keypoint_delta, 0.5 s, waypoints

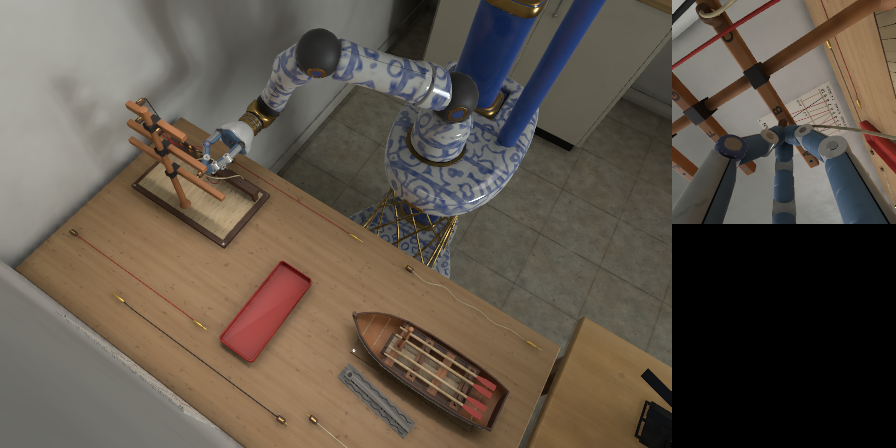R -261 982 671, -56 0 -83, 72 49 -49, 0, tips 0 -6 146, 5 3 147, -5 3 146. Base. Camera 1152, 5 88 47, 100 -6 0

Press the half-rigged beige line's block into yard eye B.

R489500483460473526539527473t500532474i460477455m539477457
